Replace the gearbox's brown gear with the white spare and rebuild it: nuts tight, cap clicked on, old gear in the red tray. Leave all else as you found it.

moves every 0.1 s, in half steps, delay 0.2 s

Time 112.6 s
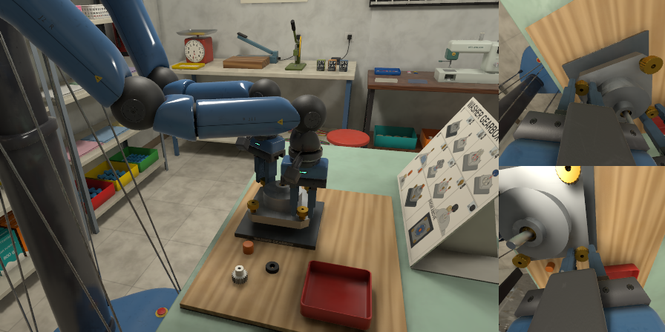C526 R527613413500600500599500486026e448545405 L507613450500600500572500431026e438556489

R500498500500388500500 L500498500500388500500
R500498500500388500500 L500498500500388500500
R500498500500388500500 L500498500500388500500
R498498500500396500510 L500498500500396500510
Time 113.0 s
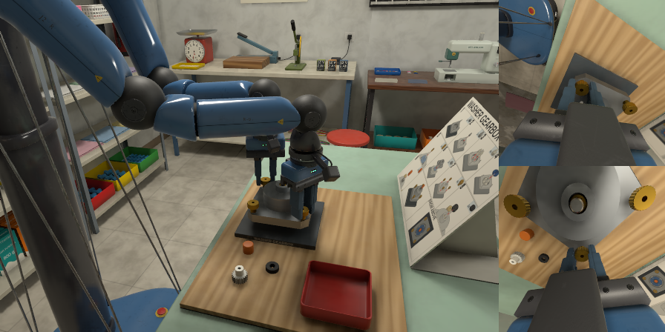C526 R527613413500600500575500566026e448544405 L507613450500600500600500510026e438556489

R498498500500436500506 L500498500500436500506
L500498500500478500500
hold
R500500500500500500500 L500500500
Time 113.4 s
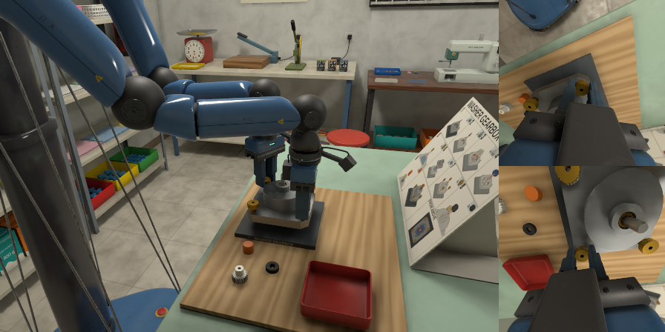C526 R527613413500600500523500597031e448544405 L507613450500600500576500565026e438556489

hold
R500500500500508500500 L500500500500508500500
R498500500500548500500 L500500500500548500500
R498500500500590500500 L500500500500590500500
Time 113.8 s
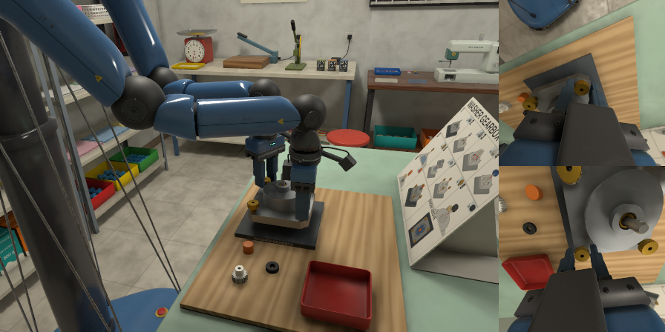C526 R527613413500600500524500597032e448544405 L508613450500600500576500565032e438556489

R500498500500608500500 L498498500500608500500
R500498500500610500500 L498498500500610500500
R500500500500610500500 L500500500500612500500
R500500500500612500500 L500500500500612500500
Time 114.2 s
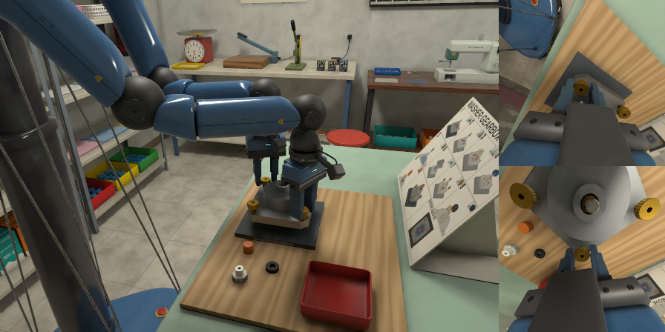C526 R527613413500600500579500561032e448544405 L507613449500600500600500503032e438556489

R500500500500612500500 L500500500500610500500
R498500500500610500500 L500500500500610500500
R498498500500610500500 L500500500500612500500
R500498500500610500500 L498498500500610500500
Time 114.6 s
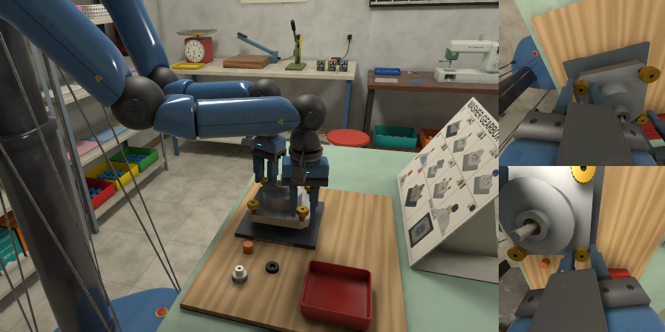C526 R527613413500600500598500480032e448544405 L508613449500600500568500426032e438555489

R500500500500612500500 L498498500500610500500
R500500500500612500500 L500500500500612500500
R500498500500610500500 L500500500500612500500
R500498500500610500500 L500500500500610498500
